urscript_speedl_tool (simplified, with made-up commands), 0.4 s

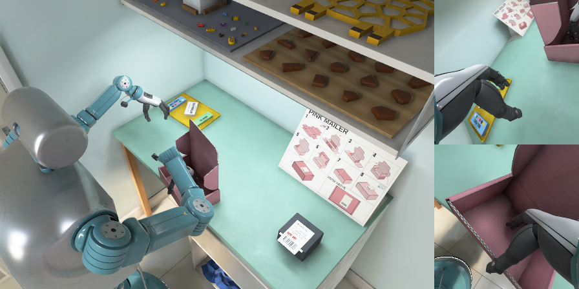R -180 1123 824, -26 93 -25, 68 36 64, 96, tips 17 -10 123, 22 102 125, 3 106 125. L -303 1023 1149, 8 99 -7, -99 7 -14, 63, tips 15 -8 125, 21 -85 126, 4 -88 125. Base. Camera 1962, -2 73 69, 100 3 0

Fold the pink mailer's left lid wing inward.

right: speedl(in_tool([0.005, 0.001, 0.000, 0.01, -0.09, -0.20]), a=5)
right: rq_move(1)
right: set_thumb([-0.002, 0.002, 0.001])
right: set_index([0.000, 0.000, 0.000])
right: set_middle([0.003, 0.002, 0.000])
left: speedl(in_tool([-0.143, 0.013, -0.008, -0.10, -0.78, 0.34]), a=5)
left: rq_move(65)
left: set_thumb([0.000, 0.016, -0.002])
left: set_index([0.001, -0.012, -0.001])
left: set_middle([-0.001, -0.008, 0.001])
set_base([0.000, 0.000, 0.000])
